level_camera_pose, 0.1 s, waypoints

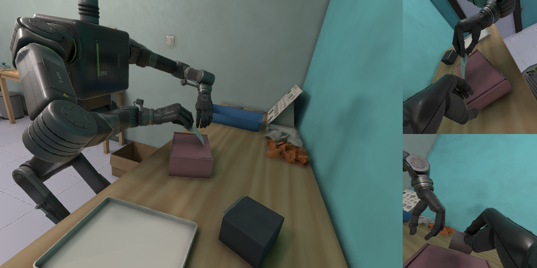R -19 250 731, 76 55 36, 62 -78 -10, 0, tips 15 39 124, 21 49 125, 4 51 125, -12 46 120, -27 49 110. L 24 296 865, 0 100 0, -6 0 100, 30, tips 15 -24 125, 21 -69 125, 4 -69 125, -12 -70 122, -27 -72 109. Base. Camera 423, 5 37 93, 99 -12 0
R495562433576555536562422490000t500500500i500500500m500500500r500500500l500500500 L506574466500600500494500600030t500500500i500500500m500500500r500500500l500500500 B500500500

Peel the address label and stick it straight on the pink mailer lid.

R497565433575555536562422491000t504514495i499495498m500496498 L506574466499600500493500600030i499500500m500499500r500499500
